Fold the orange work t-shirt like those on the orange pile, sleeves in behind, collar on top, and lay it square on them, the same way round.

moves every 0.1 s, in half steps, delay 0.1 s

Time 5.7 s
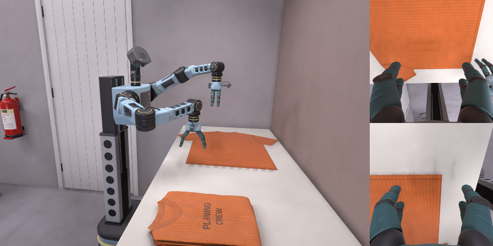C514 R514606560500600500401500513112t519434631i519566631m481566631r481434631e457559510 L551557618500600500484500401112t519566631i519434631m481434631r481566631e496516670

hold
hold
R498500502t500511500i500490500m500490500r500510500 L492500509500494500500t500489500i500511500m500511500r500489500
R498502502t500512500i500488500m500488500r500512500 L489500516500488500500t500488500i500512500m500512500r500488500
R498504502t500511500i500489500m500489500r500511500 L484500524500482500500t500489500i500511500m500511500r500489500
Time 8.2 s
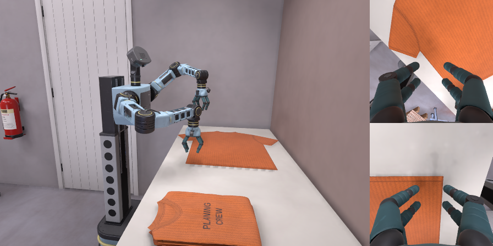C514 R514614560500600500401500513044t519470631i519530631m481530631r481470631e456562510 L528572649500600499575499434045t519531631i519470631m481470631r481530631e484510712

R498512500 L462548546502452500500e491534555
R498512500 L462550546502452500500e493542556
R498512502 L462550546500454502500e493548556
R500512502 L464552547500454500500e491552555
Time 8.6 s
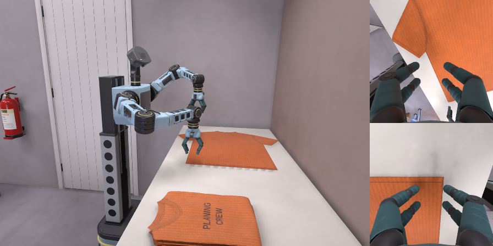C514 R514616560500600500401500512044t519470631i519530631m481530631r481470631e456563510 L523580656500600500589500455045t519531631i519470631m481470631r481530631e483515721

R500512502 L464552545500454500500e489552553
R500512500 L466554545500454500500e486550548
R498512500 L466554543500454500500e484550546
R498512500 L467554541500456502500e483552544
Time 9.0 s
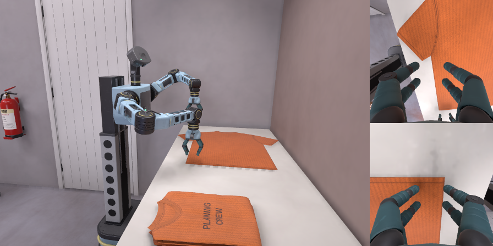C514 R514618560500600500401500512044t519470631i519530631m481530631r481470631e456563510 L519587662500600500597499475045t519531631i519470631m481470631r481530631e481521727

R496512499 L467554541500456502500e481556543
R498510500 L467554539500458500500e479558541
R498510500 L469554539502458500500e480554535
R498510500 L469554537502462500500e476552537
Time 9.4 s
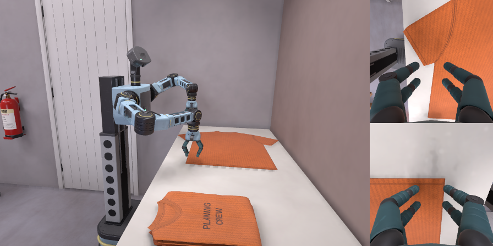C514 R514620560500600500401500512044t519470631i519530631m481530631r481470631e456564510 L513597669500600499600500501045t519531631i519470631m481470631r481530631e477532736

R498510502 L472554536502464500500e477550531
R498508500 L472558534500466500500
R498508500 L474562532500468500500
R498508500 L475568528500470500500
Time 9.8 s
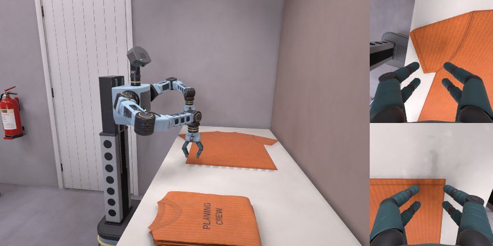C514 R514622560500600500401500512044t519470631i519530631m481530631r481470631e456565510 L509606674500600500598500520045t519531631i519470631m481470631r481530631e473539741

R498508500 L477572527500474500500e479542519
R498508500 L478572525500476500500
R498506500 L480568523500478500500
R498506500 L480562521500478500500
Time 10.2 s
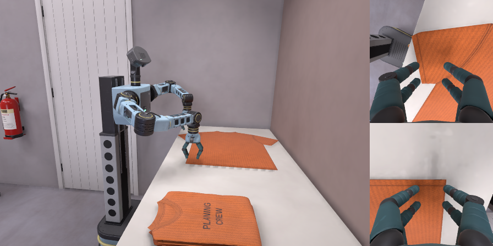C514 R514623560500600500401500512044t519470631i519530631m481530631r481470631e456565510 L507615678500600500595500531045t519531631i519470631m481470631r481530631e470544743

L483554517500482500500
R498504500 L488538512500486500500
hold
hold
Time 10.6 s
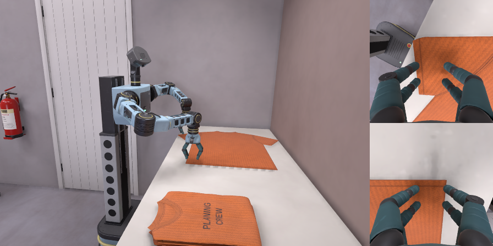C514 R514624560500600500401500512044t519470631i519530631m481530631r481470631e456565510 L505623680500600499592500540045t519531631i519470631m481470631r481530631e468548744

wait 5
L498498500
R498498498
hold
hold
hold
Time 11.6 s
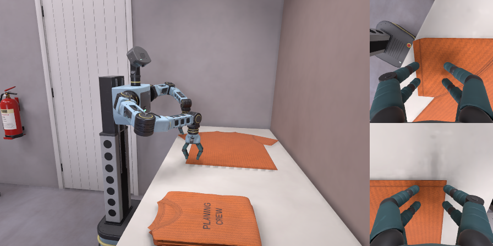C514 R514624560500600500401500512044t519470631i519530631m481530631r481470631e456565510 L504624680500600500591500541045t519531631i519470631m481470631r481530631e467548744

hold
R498502500 L498502500
R498506502 L496504499
R498510502 L496508499
R498514502 L496512499
R498514502 L498514500
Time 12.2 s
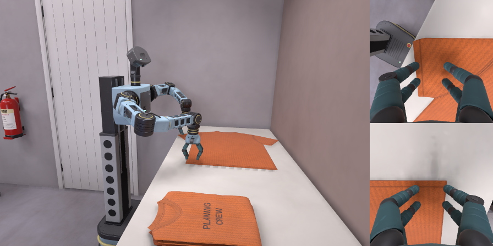C514 R514625560500600500401500512044t519470631i519530631m481530631r481470631e456566510 L504625680500600500591500541045t519531631i519470631m481470631r481530631e468548744

R498516502 L498516500
R500516502 L498516502e507510497
R500516502 L496518501e504512499
R500516502 L498516500e506514501
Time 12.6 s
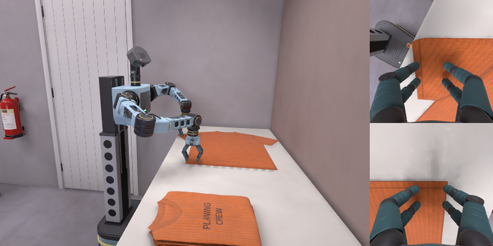C514 R514627560500600500401500512044t519470631i519530631m481530631r481470631e456567511 L504627680500600500591501541045t519531631i519470631m481470631r481530631e468549744

R498516502 L498516500
R498514502 L498514500
R498512502 L498510500
L496506499
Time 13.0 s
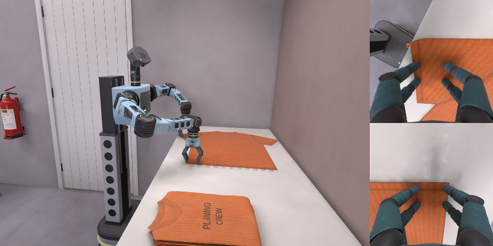C514 R514630560500600500401500512044t519470631i519530631m481530631r481470631e456568511 L504630680500600500591500541045t519531631i519470631m481470631r481530631e469551744

hold
L498504500
R498504500500500500500
Li500499500m500499500
hold
Ri500499500m500499500r500501500 Lt500499500i500501500m500501500r500499500
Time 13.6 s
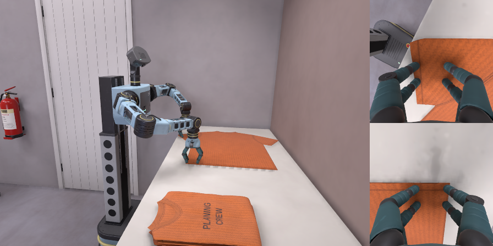C514 R514630560501600500401501512044t519470631i519530631m481530631r481470631e456568511 L504630680500600500591500541045t519531631i519470631m481470631r481530631e469551744

Rt500508498i500487497m500488497r500512497 Lt500492498i500512497m500513497r500487497
Rt500516496i500476493m500477493r500523493 Lt500484496i500524493m500524493r500475493
Rt500520494i500471490m500471490r500529490 Lt500479494i500530489m500530489r500469489
Rt500512497i500484495m500483495r500517495 Lt500487497i500518495m500518495r500482494
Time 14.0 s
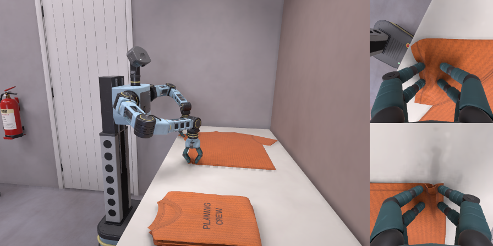C514 R514631560500600500401500512010t519484627i519510626m481511626r481489626e456568511 L504631680500600500591500541010t519516627i519490626m481490626r481510626e469551744

Rt500504500i500496500m500496500r500505500 Lt500495500i500505500m500505500r500495499
Rt500500502i500502503m500500502r500501502 Lt500499501i500499502m500501501r500499501
Rt500495503i500508504m500507503r500494503 Lt500504502i500493504m500493503r500505503
Rt500489503i500515505m500514504r500487504 Lt500510503i500485505m500485505r500513504
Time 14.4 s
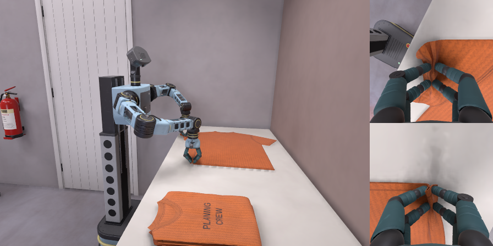C514 R514631560500600500401500512005t519487628i519508627m481510627r481490627e456568511 L504630680500600499591500541006t519514628i519492627m481492626r481509627e469551744

Rt500488503i500516504m500515504r500485504 Lt500511503i500484504m500483505r500516504
Rt500489502i500512502r500487502 Lt500510502i500485503m500485503r500515503
Rt500492501i500509501m500506501r500489501 Lt500508501i500488501m500489501r500512501
Rt500494501i500507501r500492501 Lt500506501i500491501m500492501
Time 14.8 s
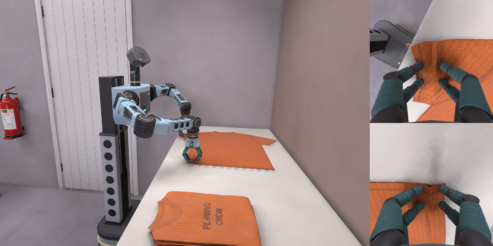C514 R514630560500600500401500512033t519474631i519524631m481524631r481476631e456568511 L504630680500600500591500541034t519525631i519475631m481474631r481525631e469551744

Rr500494501 Lt500504500i500493500m500494500r500506500
Rt500503499i500494499m500493498r500506499 Lt500496499i500507499m500507499r500493499
Rt500515496i500477492m500477492r500523493 Lt500483495i500526492m500526492r500474492
Rt500525490i500463482m500464482r500537483 Lt500473489i500541481m500540481r500460481
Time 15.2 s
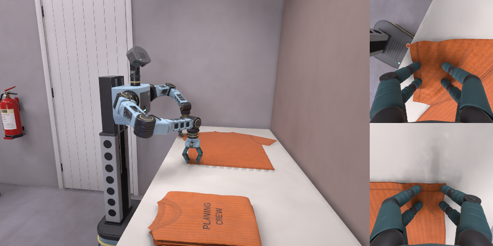C514 R514630560500600500401500512032t519475630i519523631m481521630r481476630e456568511 L504630680500600500591500541034t519525630i519475630m481475631r481525630e469551744

Rt500524490i500466481m500467482r500534482 Lt500474488i500538479m500537479r500463479
Rt500512496i500484493m500482492r500519491 Lt500486495i500519490m500521489r500479489
Rt500508499i500490497m500486495r500514494 Lt500490497i500514494m500516493r500483493
Rt500504500i500496500m500492498r500509497 Lt500494500i500508498m500510497r500490497
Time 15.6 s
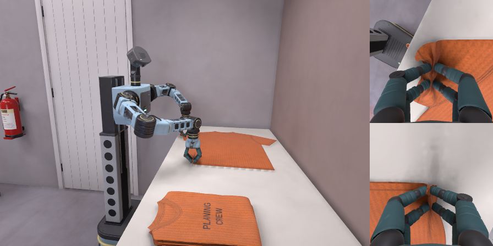C514 R514631560500600500401500512001t519488627i519505626m481507627r481490627e456568511 L504630680500600500591500541002t519511627i519493626m481492627r481509626e469551744

Rt500497502i500507503m500504502r500498501 Lt500503502i500497502m500498501r500502501
Rt500492503i500514505m500513504r500490503 Lt500509503i500488504m500489503r500511503
Rt500491503i500515504m500515504r500489503 Lt500510503i500486504m500487504r500513504
Rt500491503i500511503m500512503r500489503 Lt500509502i500487503
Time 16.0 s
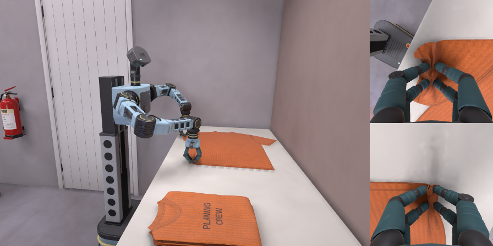C514 R514630560500600500401500512013t519484630i519513629m481513629r481486629e456568511 L504630680500600500591500541013t519516630i519487629m481486629r481514629e469551744

Rt500493502m500505501r500492502 Lt500507502i500490503
Ri500504501r500494502 Li500492502m500496501
Rt500499500i500501500r500498501 Lt500501501i500497501m500499501r500501501
Rt500509497i500487496m500487496r500513496 Lt500489497i500516495m500516495r500484495
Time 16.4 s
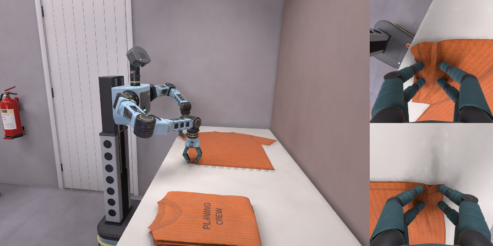C514 R514630560500600500401500512026t519479631i519521631m481521631r481478631e456568511 L504630680500600500591500541029t519523631i519478631m481479631r481521631e469550744

Rt500518493i500474489m500474489r500526489 Lt500478491i500532485m500532485r500469485
Rt500524488i500465480m500466480r500535480 Lt500473486i500539477m500538476r500463477
Rt500516493i500478488m500478488r500523488 Lt500484493i500523488m500524487r500477487
Rt500510497i500485493m500485493r500516492 Lt500490497i500516493m500517492r500483492
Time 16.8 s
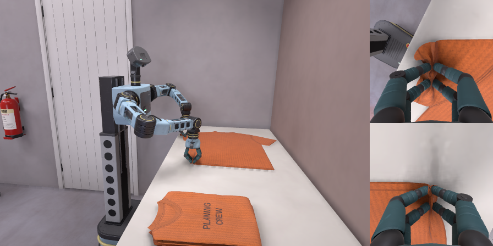C514 R514631560500600500401500512000t518490627i519507626m481508627r481491627e456568511 L504631680500600500591500541002t519510627i519492627m481492628r481508627e469551744

Ri500486493r500516493 Lt500491497i500514494m500516492r500484493
Rt500513495i500481490m500480490r500520490 Lt500487494i500519490m500520489r500480489
Rt500521488i500470479m500470479r500531479 Lt500478488i500530479m500532478r500468478
Rt500522487i500469477m500468477r500532477 Lt500477487i500532477m500533476r500467476
Ri500468477r500533476 Lm500534475r500466476
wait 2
R498498500 L496496499i500532476r500466475
R496494499 L496490501502502500500t500477487
R496490501 L496484501502502502500
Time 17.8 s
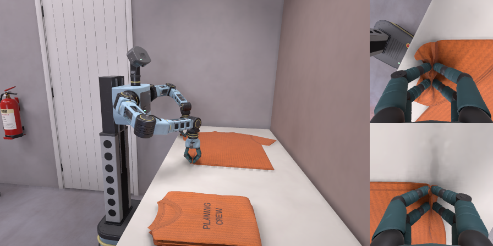C514 R514630560500600500401500512000t518491628i519507627m481508628r481492628e456568511 L504630680500600500591500541002t518510628i519493628m481492629r481508628e468551744

R494488501 L496482501
R494486501 L494478501501502504500
R494486499 L492476501
R492484501 L492474501499502504500
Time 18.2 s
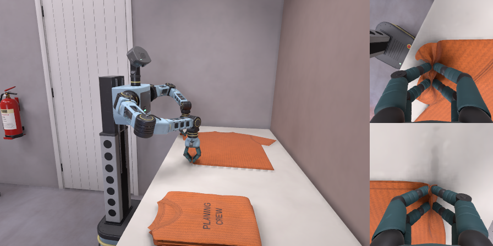C514 R513629561500600500401500512000t518491628i519507627m481508628r481492628e456567511 L503628681499600500592501540002t518510628i519493628m481492629r481508628e468550744

R490484500 L491472503499502504500
R488482500 L491470503501502506500
R488482500 L491470503
R488482502 L489468502501502506500
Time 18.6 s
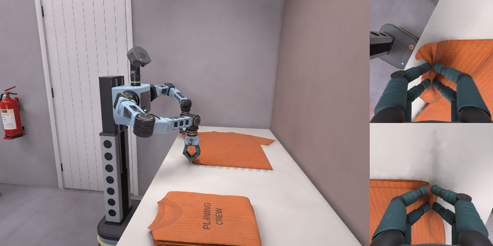C514 R512627561500600500401500512000t518491628i519507627m481508628r481492628e455567510 L502624681496600500592503539002t518510628i519493628m481492629r481508628e467550745

R486482502 L489466502501502506500
R483480503500500502500 L488464502501502506500
R482480501 L488462502501504506500
R480480501499500504500 L485462504501504506500
